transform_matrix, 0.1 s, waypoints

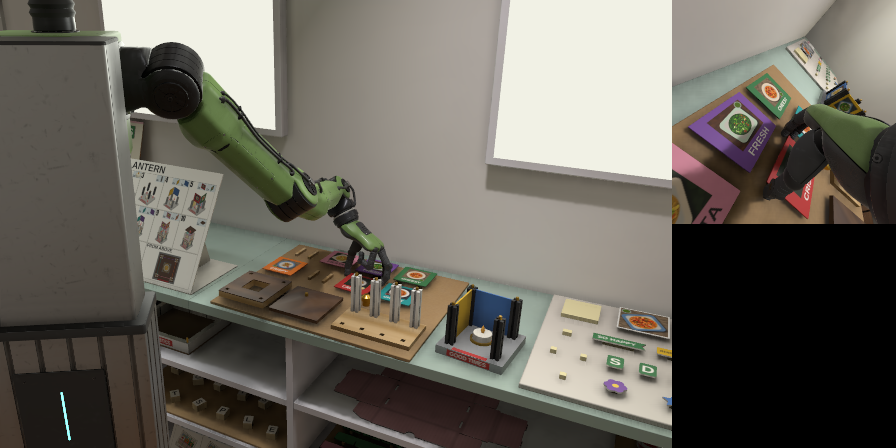R 374 -563 26, -14 10 -99, -55 -84 -1, 80, tips 16 -1 125, 24 92 125, 6 97 125, -10 41 60. Base. Camera -994 -302 685, 93 -13 -35, -13 -99 1
matrix: 0.824 -0.550 -0.137 0.374 -0.540 -0.835 0.105 -0.563 -0.172 -0.012 -0.985 0.026; gripper: 0.080; thumb: 0.016 -0.001 0.125; index: 0.024 0.092 0.125; middle: 0.006 0.097 0.125; ring: -0.010 0.041 0.060
base: 0.000 0.000 0.000

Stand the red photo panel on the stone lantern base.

matrix: 0.867 -0.478 -0.142 0.396 -0.473 -0.879 0.069 -0.558 -0.158 0.007 -0.987 0.094; gripper: 0.066; thumb: 0.015 0.004 0.125; index: 0.024 0.090 0.125; middle: 0.006 0.091 0.125
